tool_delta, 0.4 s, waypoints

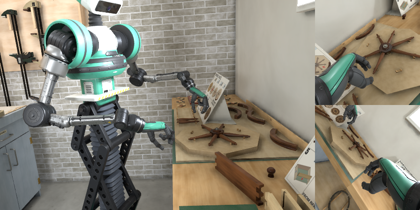R 7 398 963, 41 91 3, 83 -39 39, 26, tips 15 26 124, 24 67 125, 6 67 125, -10 40 66, -21 39 60. L 204 369 1337, -14 97 -19, -95 -7 32, 26, tips 15 -26 125, 24 -68 126, 6 -67 126, -10 -40 66, -22 -39 59. Base. Camera 1344, -2 23 97, 100 7 0

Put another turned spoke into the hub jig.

R500500500500500500499t500500500i500500500m500500500r500500499l501500500 L450544491487499549499t500500500i500500500r500499499l501499499 B500500500
